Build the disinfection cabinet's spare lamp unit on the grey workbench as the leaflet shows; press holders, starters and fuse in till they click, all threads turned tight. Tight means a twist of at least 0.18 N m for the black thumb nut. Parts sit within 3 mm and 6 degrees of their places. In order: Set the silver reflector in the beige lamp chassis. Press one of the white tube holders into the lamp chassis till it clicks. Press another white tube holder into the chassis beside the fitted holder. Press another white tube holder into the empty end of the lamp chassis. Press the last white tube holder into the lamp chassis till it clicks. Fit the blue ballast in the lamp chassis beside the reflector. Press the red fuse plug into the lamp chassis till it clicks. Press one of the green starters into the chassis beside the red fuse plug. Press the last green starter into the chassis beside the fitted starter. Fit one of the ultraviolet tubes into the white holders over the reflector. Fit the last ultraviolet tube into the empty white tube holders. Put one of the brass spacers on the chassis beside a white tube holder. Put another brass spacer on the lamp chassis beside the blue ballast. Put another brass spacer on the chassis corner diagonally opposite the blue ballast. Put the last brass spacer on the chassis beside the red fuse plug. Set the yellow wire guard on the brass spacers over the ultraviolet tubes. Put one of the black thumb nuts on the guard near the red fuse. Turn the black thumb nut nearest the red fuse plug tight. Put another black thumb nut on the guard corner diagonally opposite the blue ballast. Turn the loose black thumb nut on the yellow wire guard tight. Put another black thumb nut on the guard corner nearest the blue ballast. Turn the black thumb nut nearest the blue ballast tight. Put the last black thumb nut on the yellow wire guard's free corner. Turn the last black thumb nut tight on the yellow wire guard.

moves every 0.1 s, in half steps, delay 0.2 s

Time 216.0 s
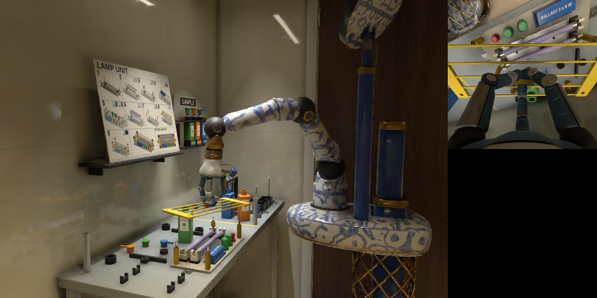C505 R494575536495600500408496461005t500492644i505501645m484509645e573496562

R504542479500484497500
R501526496
hold
hold
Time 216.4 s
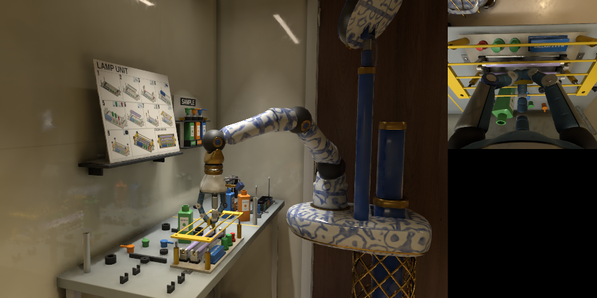C505 R495585525499600501422500437005t500492644i505501645m484509645e569504558

hold
R500502500
R500504500499502501500
R500506500
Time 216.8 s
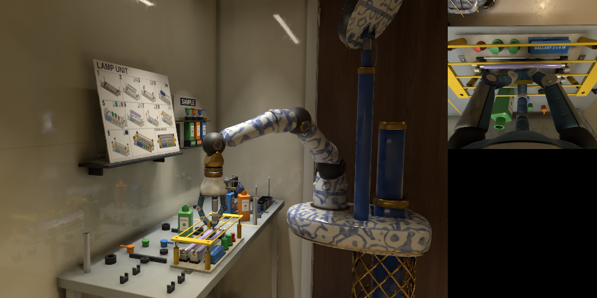C505 R495586526499600501423500437005t500492644i505501645m484509645e568504558

R499506501
R500504500
R501502499
hold
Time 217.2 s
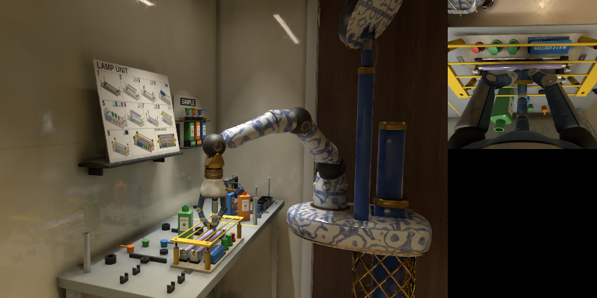C505 R495588525498600500422499437005t500492644i505501645m484509645e568504558

R501500501
R500504503
R500506500
R500504500
